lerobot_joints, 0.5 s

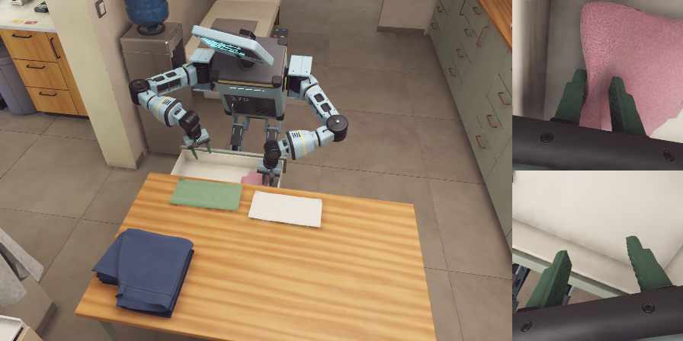R joints 124 50 -98 120 -85 75 -144, 430 -172 824, -8 18 -98, 53 -83 -19, 59. L joints 107 40 -95 109 -104 75 -110, 470 153 721, 1 -9 -100, 0 -100 9, 25. Torso joints 331. Base. Camera 1740 327 2033, -71 -13 -69, -17 98 0
{"right_j1.pos": 123.7, "right_j2.pos": 49.6, "right_j3.pos": -98.3, "right_j4.pos": 119.7, "right_j5.pos": -84.6, "right_j6.pos": 75.3, "right_j7.pos": -143.6, "right_grip.pos": 53, "left_j1.pos": 107.2, "left_j2.pos": 40.5, "left_j3.pos": -95.1, "left_j4.pos": 108.8, "left_j5.pos": -104.5, "left_j6.pos": 74.8, "left_j7.pos": -110.1, "left_grip.pos": 23, "t1.pos": 331.2, "forward.pos": 0.0, "left.pos": 0.0, "turn_left.pos": 0.0}

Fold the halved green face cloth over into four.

{"right_j1.pos": 123.7, "right_j2.pos": 49.6, "right_j3.pos": -98.3, "right_j4.pos": 119.7, "right_j5.pos": -84.6, "right_j6.pos": 75.3, "right_j7.pos": -143.6, "right_grip.pos": 53, "left_j1.pos": 108.7, "left_j2.pos": 41.5, "left_j3.pos": -94.4, "left_j4.pos": 109.9, "left_j5.pos": -103.0, "left_j6.pos": 76.7, "left_j7.pos": -110.3, "left_grip.pos": 35, "t1.pos": 331.3, "forward.pos": 0.1, "left.pos": 0.2, "turn_left.pos": 0.0}
